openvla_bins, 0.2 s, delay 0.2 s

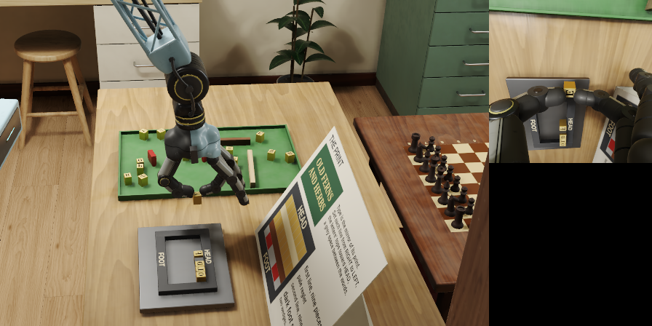R -100 65 1618, 4 83 56, 99 -10 8, 10, tips 0 -19 158, 30 95 176, 0 15 160, -30 95 176. Camera 1030, 3 -84 -55

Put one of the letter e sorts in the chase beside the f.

130 152 105 128 128 128 0 128 128 128 128 128 128 128 128 128 128 128 128
